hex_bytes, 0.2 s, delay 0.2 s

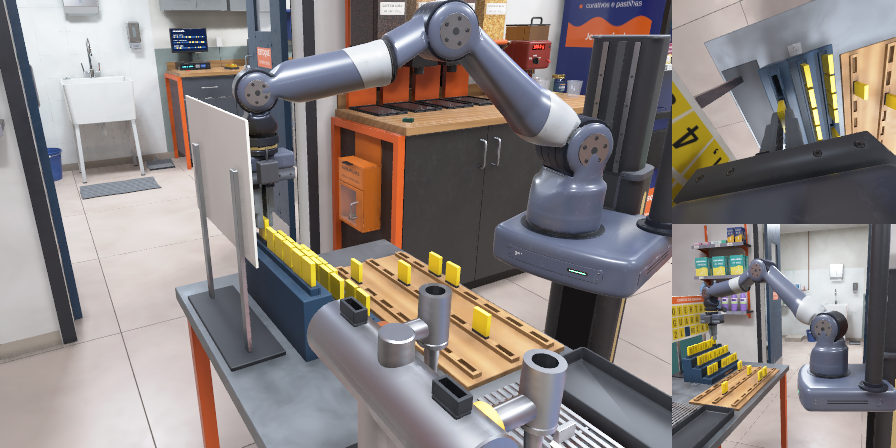R -133 319 870, 0 100 -1, 87 0 49, 7. Base. Camera 1281, 0 35 94, 100 1 0

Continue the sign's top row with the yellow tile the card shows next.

7FD806821800800800FFF800800800
